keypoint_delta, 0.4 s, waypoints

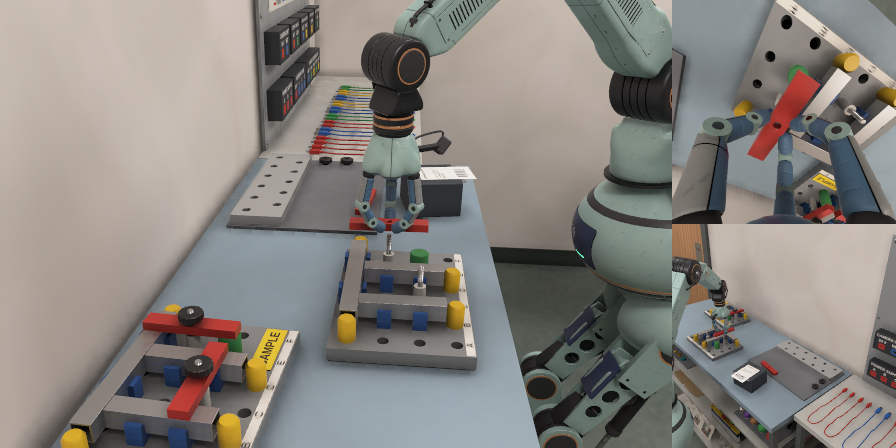R 84 404 906, 0 100 4, -10 4 -99, 22, tips 0 -26 147, 11 9 145, -13 10 144. Base. Camera 1370, 0 41 91, 100 0 0

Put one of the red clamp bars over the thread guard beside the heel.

R500502500499500484502499513t500510497i498492497m502495498 B500500500
